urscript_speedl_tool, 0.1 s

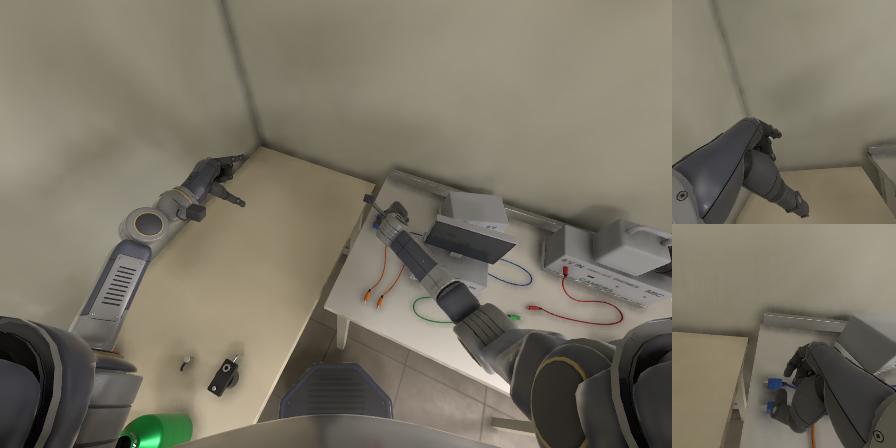R 160 733 522, -28 89 37, 71 -7 70, 10, tips 18 29 106, 18 65 108, 6 43 74, -10 40 66, -21 39 60. L -236 477 453, 50 71 50, 0 58 -82, 71, tips 15 12 123, 15 -104 124, 6 -43 75, -10 -40 66, -21 -39 60. Base. Head 0 56. Camera 777, 0 83 56, 100 0 0

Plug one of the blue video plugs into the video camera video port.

speedl(in_tool([-0.043, 0.059, 0.072, 0.00, 0.00, 0.00]), a=5) # right
rq_move(229) # right
set_thumb([0.000, 0.000, 0.000]) # right
set_index([0.000, 0.000, 0.000]) # right
set_middle([0.000, 0.000, 0.000]) # right
set_ring([0.000, 0.000, 0.000]) # right
set_little([0.000, 0.000, 0.000]) # right
speedl(in_tool([0.000, 0.000, 0.000, 0.00, 0.00, 0.00]), a=5) # left
rq_move(66) # left
set_thumb([0.000, 0.000, 0.000]) # left
set_index([0.000, 0.000, 0.000]) # left
set_middle([0.000, 0.000, 0.000]) # left
set_ring([0.000, 0.000, 0.000]) # left
set_little([0.000, 0.000, 0.000]) # left
set_base([0.000, 0.000, 0.00])
set_head([0.00, 0.00])
